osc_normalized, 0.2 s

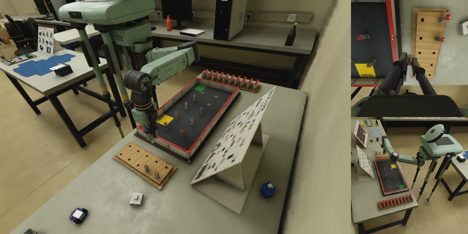R 604 -404 884, 1 -1 -100, 0 -100 1, 11. Base. Camera 1000 -730 1382, -48 60 -64, 82 57 -7

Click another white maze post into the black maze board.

[0.046, 0.378, -0.001, 0.000, 0.000, 0.000, 1.00, 0.000, 0.000, 0.000]
